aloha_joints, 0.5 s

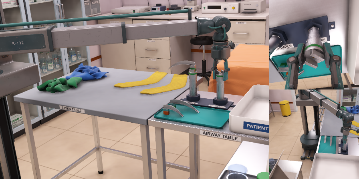R joints -35 90 279 279 0 -90 134, 885 583 134, 0 0 -100, 99 -16 0, 36. Torso joints 689. Base. Camera 1406 -881 608, -53 79 -32, 84 53 -7
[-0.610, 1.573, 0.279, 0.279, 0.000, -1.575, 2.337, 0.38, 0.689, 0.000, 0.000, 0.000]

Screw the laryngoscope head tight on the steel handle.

[-0.609, 1.573, 0.279, 0.279, 0.000, -1.575, 2.783, 0.55, 0.689, 0.000, 0.000, 0.000]
